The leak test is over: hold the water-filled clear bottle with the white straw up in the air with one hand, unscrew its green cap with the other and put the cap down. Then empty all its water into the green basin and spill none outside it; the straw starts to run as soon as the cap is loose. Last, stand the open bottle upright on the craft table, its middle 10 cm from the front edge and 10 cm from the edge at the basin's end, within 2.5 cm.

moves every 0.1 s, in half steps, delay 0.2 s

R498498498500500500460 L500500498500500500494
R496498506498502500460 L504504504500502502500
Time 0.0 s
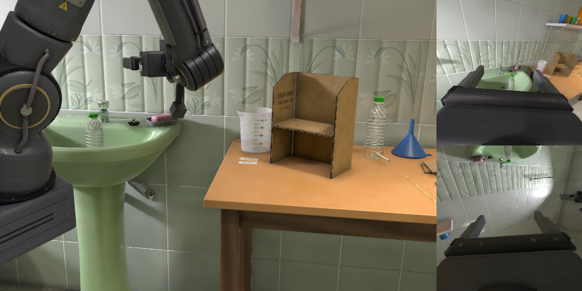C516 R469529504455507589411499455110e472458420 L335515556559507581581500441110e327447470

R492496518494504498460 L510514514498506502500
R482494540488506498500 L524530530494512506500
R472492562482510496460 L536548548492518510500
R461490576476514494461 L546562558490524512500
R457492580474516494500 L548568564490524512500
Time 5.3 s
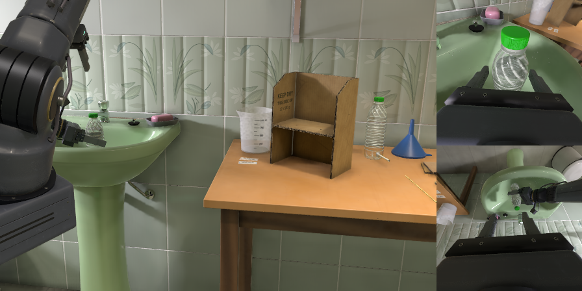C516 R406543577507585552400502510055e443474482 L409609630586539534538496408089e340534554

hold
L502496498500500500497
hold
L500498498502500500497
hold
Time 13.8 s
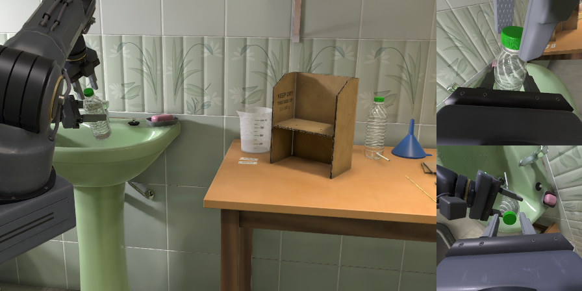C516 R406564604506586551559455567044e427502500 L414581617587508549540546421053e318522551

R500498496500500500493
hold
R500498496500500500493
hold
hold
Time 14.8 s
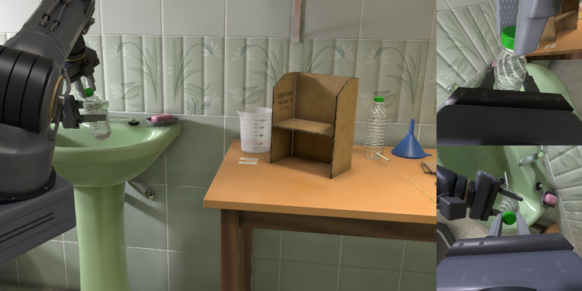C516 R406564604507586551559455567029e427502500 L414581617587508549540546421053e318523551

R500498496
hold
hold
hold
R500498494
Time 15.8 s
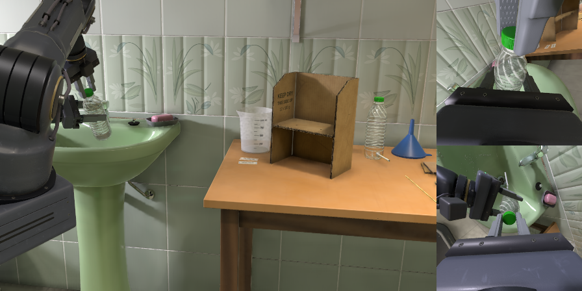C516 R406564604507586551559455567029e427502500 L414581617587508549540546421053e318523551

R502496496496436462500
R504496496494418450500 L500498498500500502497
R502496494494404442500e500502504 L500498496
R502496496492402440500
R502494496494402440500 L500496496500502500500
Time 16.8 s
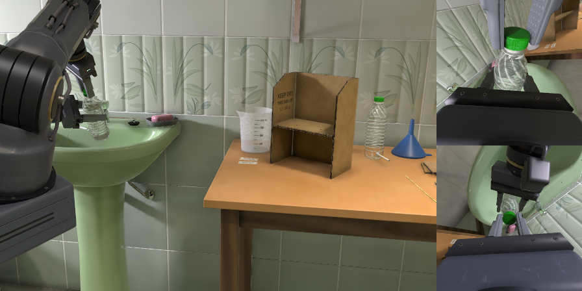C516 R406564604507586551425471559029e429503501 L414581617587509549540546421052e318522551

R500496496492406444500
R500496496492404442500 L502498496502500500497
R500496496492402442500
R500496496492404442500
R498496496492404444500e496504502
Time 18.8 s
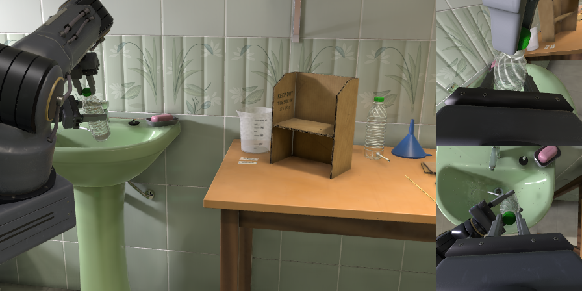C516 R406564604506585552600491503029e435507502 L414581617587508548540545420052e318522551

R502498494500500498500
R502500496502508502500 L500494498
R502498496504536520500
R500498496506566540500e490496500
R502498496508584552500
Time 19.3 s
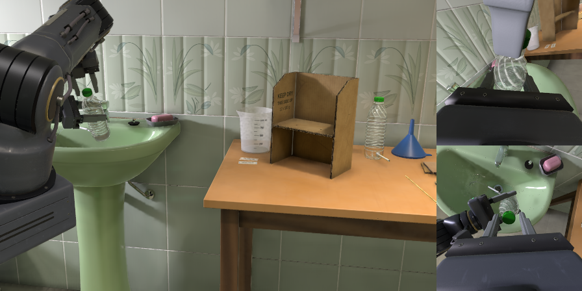C516 R406563604507586551598484514044e434508502 L414581617587509549540546421052e318522551

R500498496508588552500
R500498496508590552500
R500498496508590554500
R500496496508588554500
R502496496508586552500
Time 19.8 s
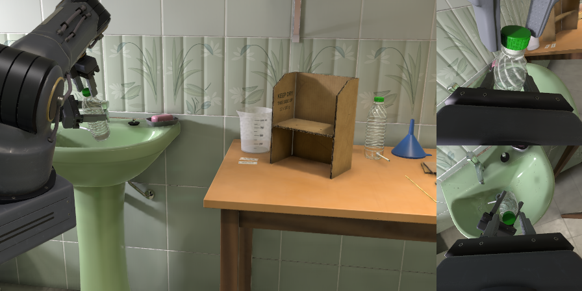C516 R406563604507585551587520455044e433506501 L414581617587509549540546421052e318522551

R500496496508586552500
R502498496508588552500
R500498496508588554500
R500498496508588554500
R502498496508588552500
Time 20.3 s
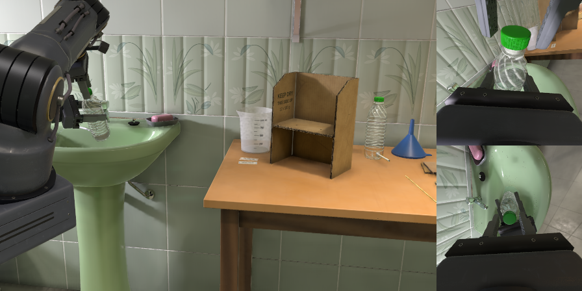C516 R406563604507586551506551414044e433506501 L414581617587509549540546421052e318522551

R502498496508586550500e486496500
R500498496506570542500
R500496498504552532500
R500498496502528516500
hold
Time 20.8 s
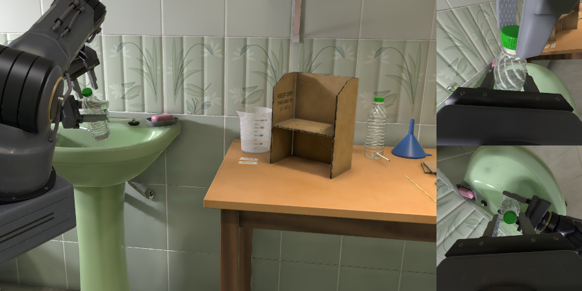C516 R406563604507586551428540443044e431504501 L414581617587509549540546421052e318522551

R500498496
R502498498500500500493
hold
R500498496
R500496496502498500493
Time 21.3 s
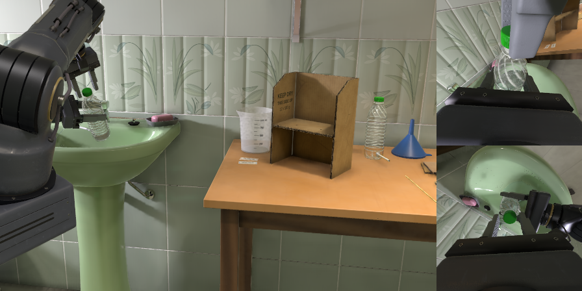C516 R406563604507586551419535453044e430504501 L414581617587509549540546421052e318522551

hold
R502498496500500500493
hold
hold
R502498496500498498500
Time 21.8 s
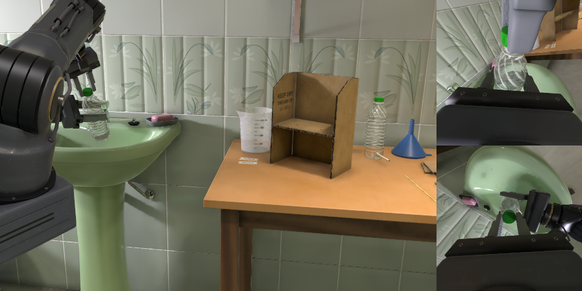C516 R406563604507586551419535453029e431504501 L414581617587509549540546421052e318522551

R502498496500484490493
R502498496498464480500
R502498496494440464500
R502498496492422452500
R500498496492410446500
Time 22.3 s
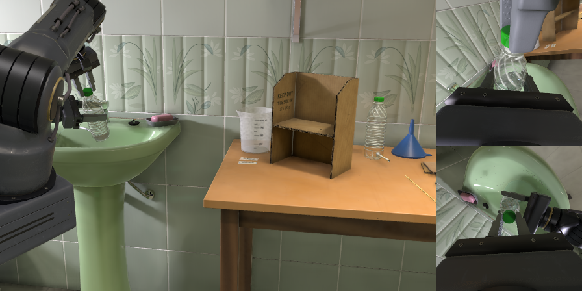C516 R406563604506585552428540443029e431504501 L414581617587509549540546421052e318522551

R502498496492410446500
R502498496492408444500
R502498496492410446500
R502498496492410446500
R502498496492410446500 L500496496502500500497
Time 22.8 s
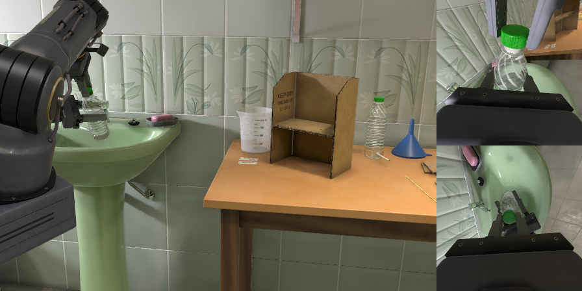C516 R406563604507586551508551414029e432506501 L414581617587509549540545420052e318522551

R502498496492408444500
R502498496492408444500
R502498496492408442500
R502498496494412446500e494500502 L500496496504500502500
R500496496494434458500
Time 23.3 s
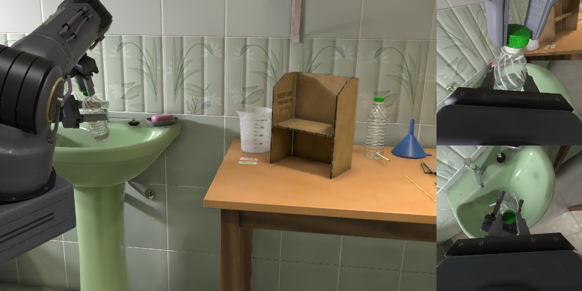C516 R406563604506586551585523453029e434507501 L414581617587509549540544420052e318522551

R500492494496454470500
R500490492498464476500
R500488492498468480500
R500492494498480488500
hold
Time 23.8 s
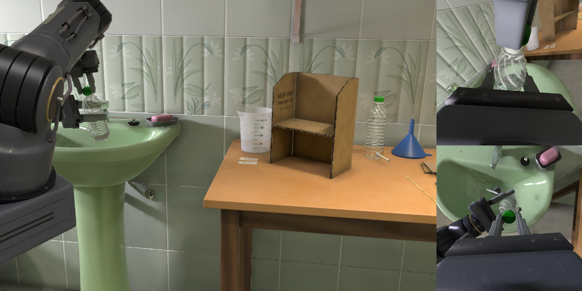C516 R406562603507586551599488506029e434506501 L414581617587509549540545420052e318522551

hold
hold
hold
hold
hold
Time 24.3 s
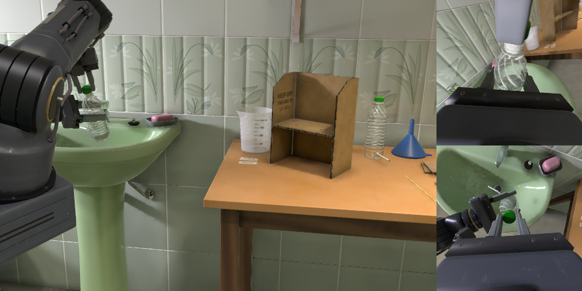C516 R406562603507586551597483515029e434506501 L414581617587509549540546421052e318522551

hold
hold
hold
hold
hold
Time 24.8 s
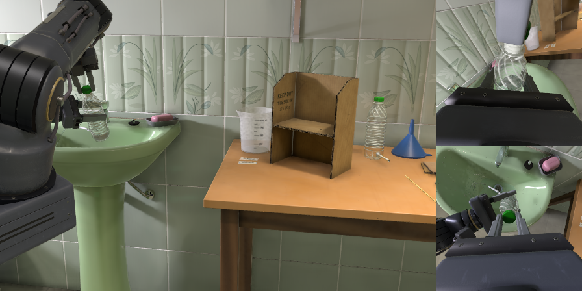C516 R406562603507586551597483515029e434506501 L414581617587509549540546421052e318522551

R500488490
R502476482
R516464466
R534460452500504502500
R562470442496512504500
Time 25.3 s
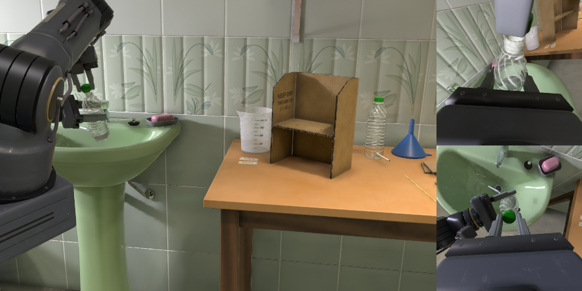C516 R406560601507586551597483515029e435503500 L414581617587509549540546421052e318522551

R586488441492518506500
R602504439488522508500
R604510441488522508500
R602512443488522508500
R602514443490522508500
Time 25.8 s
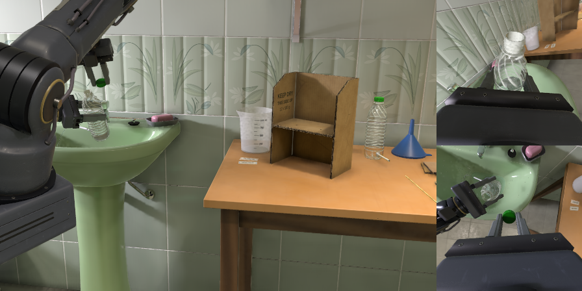C516 R423555588509588547599487505029e453492492 L414581617587509549540546421052e318522551

R604518443490524508500
R604520445490522508500e552492460
R600520447490522508500e548496464
R602520445490522508500e548500464
R602522445490522508500
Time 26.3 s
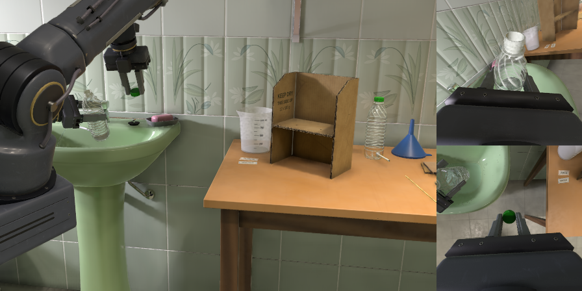C516 R447559576511592537599494487029e470488481 L414581617587509549540546421052e318522551

R602524445490522508500
R600526447490524506500
R598528447488522506500
R600530447488522508500
R598530447490522508500
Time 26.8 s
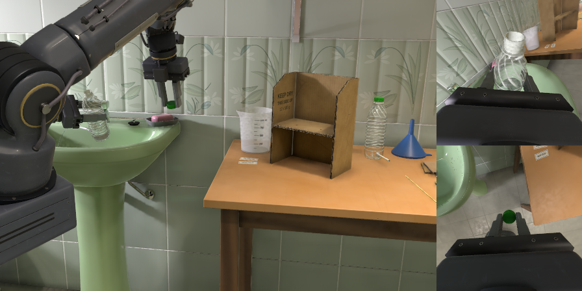C516 R476566561510596526594499466029e482489471 L414581617587509549540546421052e318522551

R600534447490524508500
R596536447490522506500
R594538449490522506500 L500498498
R594540449490524506500
R592546451490522508500
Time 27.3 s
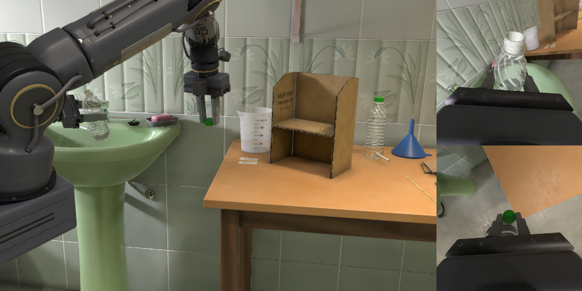C516 R501574548508599514585501448029e492495464 L414581617587509549540546421052e318522551

R592552449490522508500e522550498
R586556451490522508500e518556504
R582562455492522506500e516564510
R576572459494518504500e514572512
R566580463496510502500
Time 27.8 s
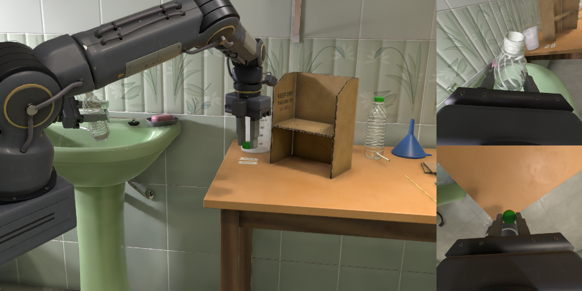C516 R525587536503600504573501432029e499506462 L414581617587509549540546421052e318522551

R552586470
R534582480500502500500
R516564490
R506542494
R500524498
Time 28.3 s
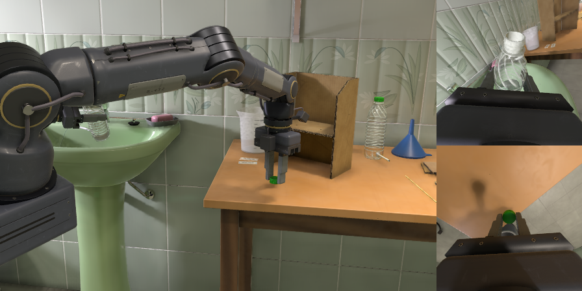C516 R541608528500600500567500426029e501525464 L414581617587509549540546421052e318522551

R500516498
R498514498
R498512498
R498510498
hold
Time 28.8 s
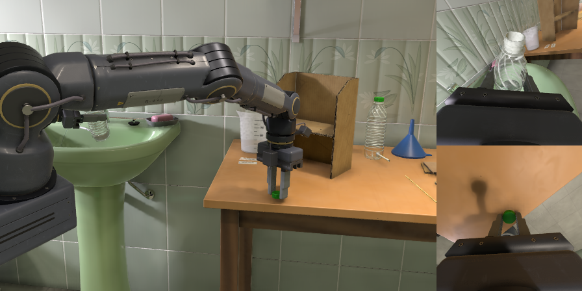C516 R542616527500600500566500425029e501531466 L414581617587509549540546421052e318522551

R498502498
hold
hold
hold
hold
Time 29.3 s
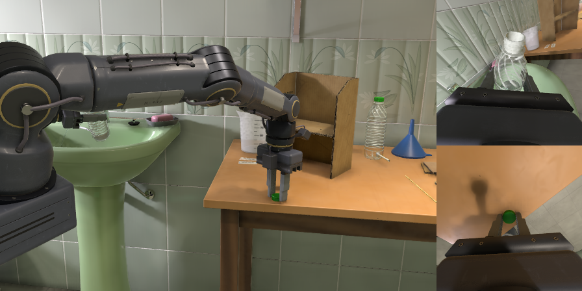C516 R542617527500600500567500425029e501532466 L414581617587509549540546421052e318522551

hold
hold
hold
hold
hold
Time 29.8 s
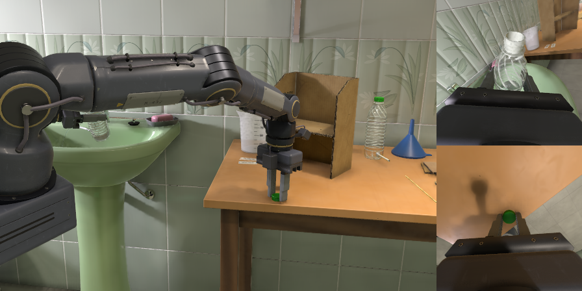C516 R542617527500600500567500425029e501532466 L414581617587509549540546421052e318522551

hold
hold
hold
hold
hold
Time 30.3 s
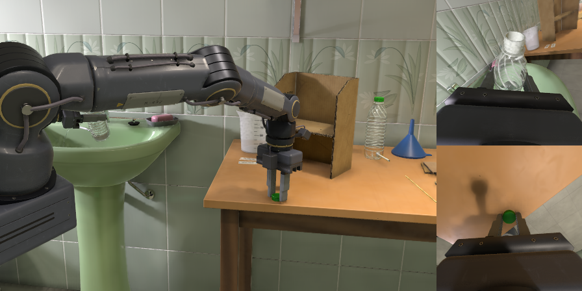C516 R542617527500600500567500425029e501532466 L414581617587509549540546421052e318522551

hold
hold
hold
hold
hold
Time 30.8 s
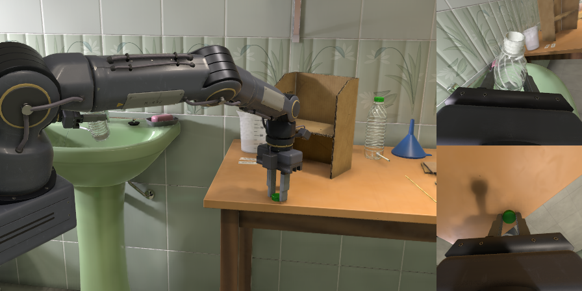C516 R542617527500600500567500425029e501532466 L414581617587509549540546421052e318522551

hold
hold
hold
hold
hold
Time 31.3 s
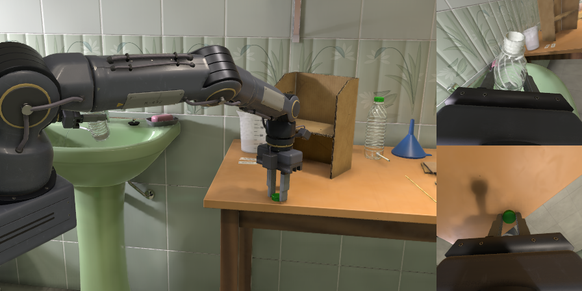C516 R542617527500600500567500425029e501532466 L414581617587509549540546421052e318522551

hold
hold
hold
hold
hold
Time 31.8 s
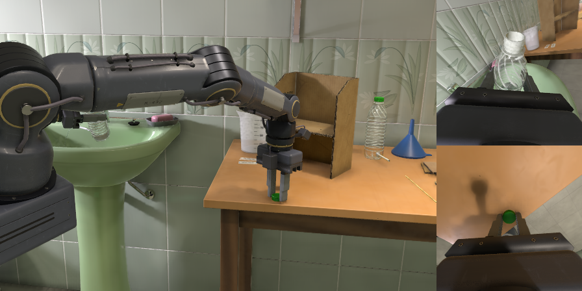C516 R542617527500600500567500425029e501532466 L414581617587509549540546421052e318522551

hold
hold
hold
hold
hold
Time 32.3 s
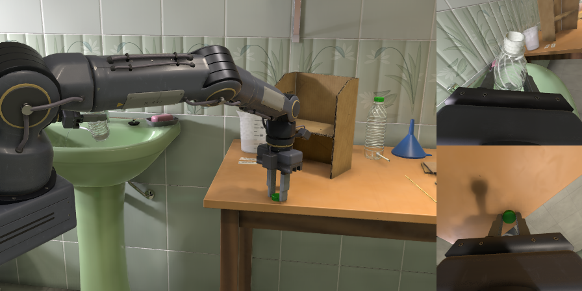C516 R542617527500600500567500425029e501532466 L414581617587509549540546421052e318522551

hold
hold
hold
hold
hold
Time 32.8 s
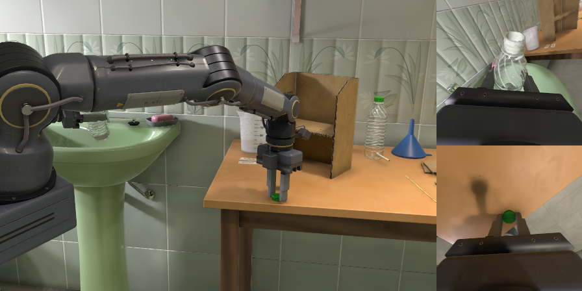C516 R542617527500600500567500425029e501532466 L414581617587509549540546421052e318522551

hold
hold
hold
hold
hold
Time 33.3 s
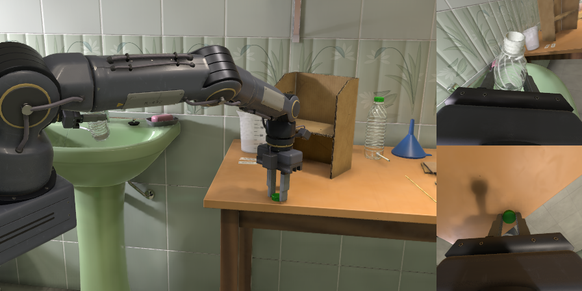C516 R542617527500600500567500425029e501532466 L414581617587509549540546421052e318522551

hold
hold
hold
hold
hold
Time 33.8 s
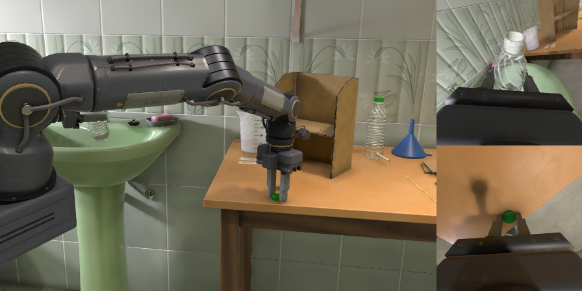C516 R542617527500600500567500425029e501532466 L414581617587509549540546421052e318522551

hold
hold
R498502498500500500527
hold
hold
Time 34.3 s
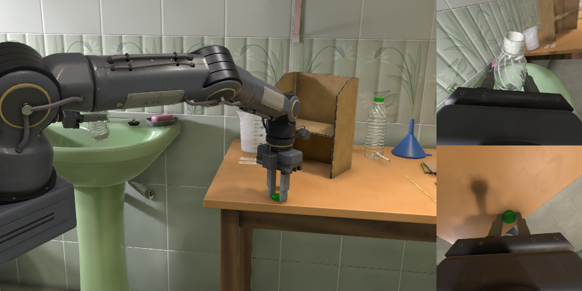C516 R542617527500600500567500425029e501532466 L414581617587509549540546421052e318522551

hold
hold
hold
R498496498
R500484498 L496498502502496502500
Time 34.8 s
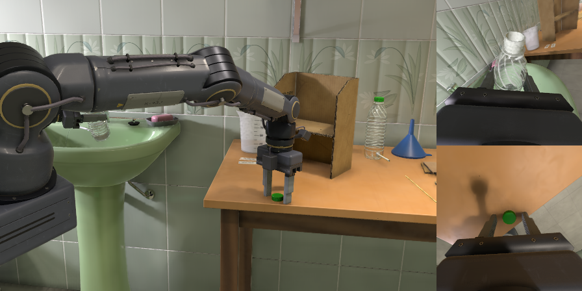C516 R542618527500600500567500425056e500532466 L414581617587509549540546421052e318522551

R502466496502502498500 L490500506506492506500
R510440488506506494500 L480502514512486512500
R520422480512510488500 L468502522518480518500
R530418472516514482500e520414442 L456504532518478522500
R534424470518516480500e508412440 L450504540518478526500
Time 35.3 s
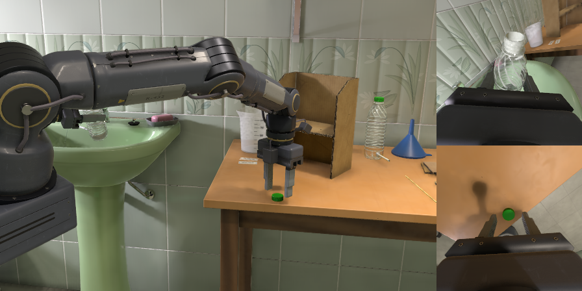C516 R543611527502600502565500424056e502526463 L412581619584510554542551425052e317522551

R538432466520518480500e506426440 L444504548520478528500
R540436464522520478500e502432440 L438502554520478530500
R540442466522520478500e496438446 L432500559520480530500
R538446468522518478500 L430500563518482530500
R538450466520518478500 L427500565518484532500
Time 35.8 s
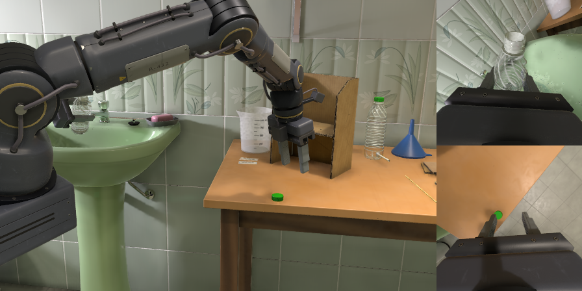C516 R552593519521596517553503416056e505504446 L399583630568518571541572443052e316518550

R538450464522518478500 L429498565518486534500
R540450464522520478500 L434494561516490536500
R538454466520518480500 L440494556516492536500
R536458468518518480500 L446492552518494538500
R532464470516516482500 L458496540516496536500
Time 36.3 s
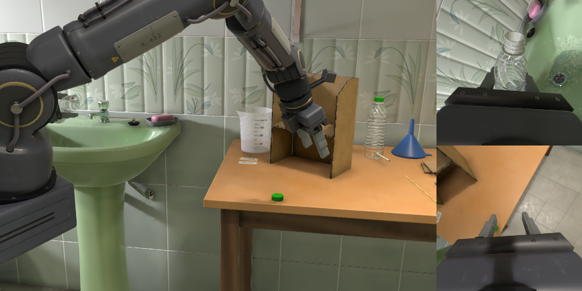C516 R563580511542586529540511409056e502490435 L381583647552524582523589460052e319515550

R522472478514510486500 L472494528516498538500
R514482486508506492500 L484492514516502536500
R506492492504504496500 L494490508518504538500
L498492504516506536500
L504490502516508536500
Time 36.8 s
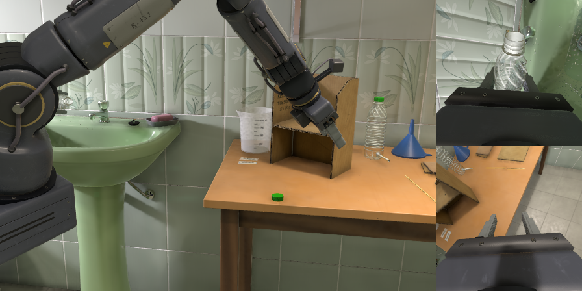C516 R570572505557575534531519407056e497482434 L371582656542527587493596474052e325513551

L506490502516510536500
L508492502516512534500
L510492502516512534500
L510492500516510534500
L514492498516510534500
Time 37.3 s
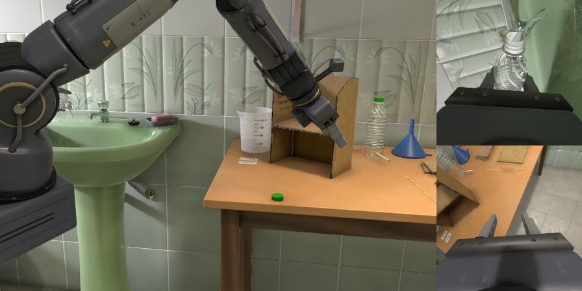C516 R570571505558574534531519407056e497482434 L372580658540528588461591489052e333510551

L514496496516510534500
L516498496516510534500
L518498496516512536500e528500500
L518498496516512534497e526502500
L518500494516510534500e530502500
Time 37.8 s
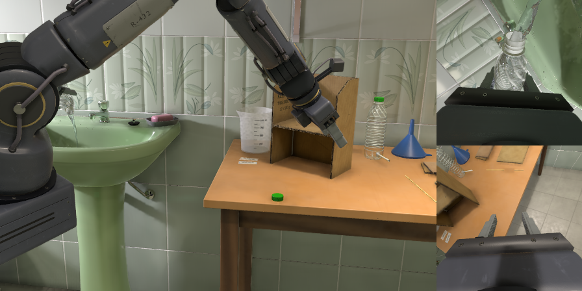C516 R570571505558574534531519407056e497482434 L376579658540528588434575506052e340508551

L522500492516510534500
L518502492516510532500
L516502494514510528500
L512502496510506520500
L508500496506502512497
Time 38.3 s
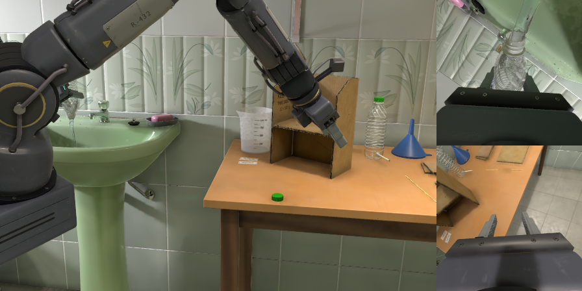C516 R570571505558574534531519407056e497482434 L381580657540528588416550522052e348507551

L504500496502502506500
hold
L496498498500500500497
L498498498
L498498498500500500497
